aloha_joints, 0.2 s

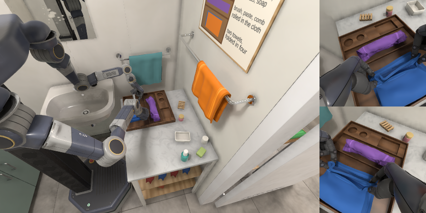R joints 2 48 -87 66 41 -52 78, 433 137 44, -37 36 -85, 93 7 -37, 0, tips 13 37 125, 20 52 126, 7 45 63, -10 43 56, -22 42 50. L joints 69 25 -59 76 44 -78 -7, 435 289 43, -36 -36 -86, -93 6 37, 0, tips 12 -38 123, 17 -55 125, 7 -45 63, -10 -43 56, -22 -42 51. Torso joints 700. Base. Camera 429 -530 850, 15 66 -74, 97 -23 -1
[1.204, 0.434, -1.033, 1.323, 0.765, -1.363, -0.130, 0.00, 0.012, -0.038, 0.123, 0.017, -0.055, 0.125, 0.007, -0.045, 0.063, -0.010, -0.043, 0.056, -0.022, -0.042, 0.051, 0.039, 0.834, -1.513, 1.143, 0.720, -0.910, 1.365, 0.00, 0.013, 0.037, 0.125, 0.020, 0.052, 0.126, 0.007, 0.045, 0.063, -0.010, 0.043, 0.056, -0.022, 0.042, 0.050, 0.700, 0.000, 0.000, 0.000]

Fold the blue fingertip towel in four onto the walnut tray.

[1.182, 0.450, -1.029, 1.302, 0.772, -1.354, -0.124, 0.00, 0.016, -0.048, 0.121, 0.018, -0.045, 0.121, 0.006, -0.045, 0.063, -0.010, -0.043, 0.056, -0.022, -0.042, 0.051, 0.038, 0.839, -1.513, 1.125, 0.744, -0.895, 1.346, 0.00, 0.016, 0.052, 0.120, 0.019, 0.037, 0.121, 0.007, 0.044, 0.063, -0.010, 0.044, 0.055, -0.021, 0.041, 0.051, 0.700, 0.000, 0.000, 0.000]
